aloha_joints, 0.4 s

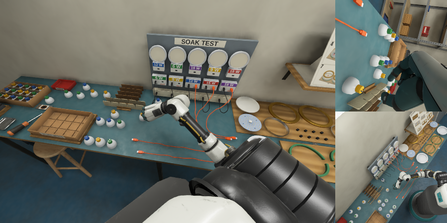R joints 2 26 114 59 -63 -103, 500 -240 141, 80 -2 -60, -3 100 -8, 13, tips 15 27 124, 15 66 126, 6 44 74, -10 40 66, -22 39 60. Torso joints 438. Base. Head -36 50. Camera 54 -50 717, 52 -38 -77, -59 -81 0
[0.027, 0.461, 1.990, 1.034, -1.096, -1.795, 0.13, 0.015, 0.027, 0.124, 0.015, 0.066, 0.126, 0.006, 0.044, 0.074, -0.010, 0.040, 0.066, -0.022, 0.039, 0.060, 0.438, 0.000, 0.000, 0.000, -0.629, 0.868]

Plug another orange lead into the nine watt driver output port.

[0.108, 0.431, 1.897, 1.271, -1.292, -2.063, 0.13, 0.015, 0.027, 0.124, 0.015, 0.066, 0.126, 0.006, 0.044, 0.074, -0.010, 0.040, 0.066, -0.021, 0.039, 0.060, 0.438, 0.000, 0.000, 0.000, -0.629, 0.868]
